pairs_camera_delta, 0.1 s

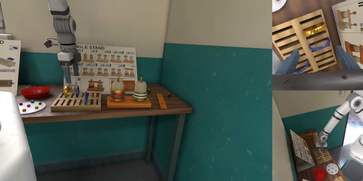R -297 -64 686, -6 88 47, 3 -47 88, 77. Base. Camera 302, 7 -95 -32

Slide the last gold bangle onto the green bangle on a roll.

position x=-18 y=+7 z=+6 rotation rx=-3.1 ry=-2.4 rz=-9.2 | base forward=+0 left=+0 turn_left=+0.0
